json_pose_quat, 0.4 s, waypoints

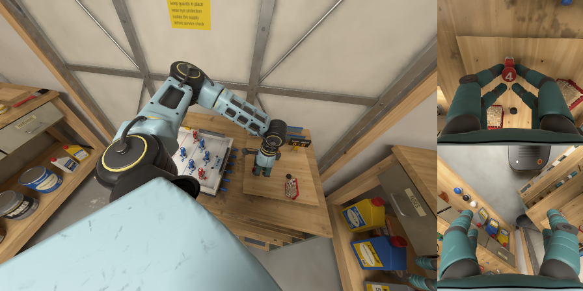R 358 -202 289, 0 0 -100, 0 100 0, 112, tips 19 -66 131, 19 66 131, -19 66 131, -19 -66 131. L 431 215 54, 0 0 -100, 72 70 0, 11, tips 19 12 131, 19 -15 131, -19 -13 131, -19 11 131. Base. Head 53 50. Camera 99 62 598, 38 52 -77, 80 -60 0
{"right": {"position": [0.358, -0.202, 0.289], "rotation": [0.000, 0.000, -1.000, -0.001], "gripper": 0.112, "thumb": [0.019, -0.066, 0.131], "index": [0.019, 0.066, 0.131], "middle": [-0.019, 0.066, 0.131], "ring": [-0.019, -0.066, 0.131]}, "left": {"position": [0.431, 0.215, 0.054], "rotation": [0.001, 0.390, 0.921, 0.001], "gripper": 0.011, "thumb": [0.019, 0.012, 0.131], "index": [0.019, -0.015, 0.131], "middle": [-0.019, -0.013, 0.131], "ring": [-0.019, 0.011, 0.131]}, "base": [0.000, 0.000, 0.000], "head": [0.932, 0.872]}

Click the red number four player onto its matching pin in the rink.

{"left": {"rotation": [0.002, 0.387, 0.922, -0.001], "gripper": 0.013, "thumb": [0.019, 0.014, 0.131], "index": [0.019, -0.016, 0.131], "middle": [-0.019, -0.007, 0.132], "ring": [-0.019, 0.004, 0.131]}, "head": [0.929, 0.872]}
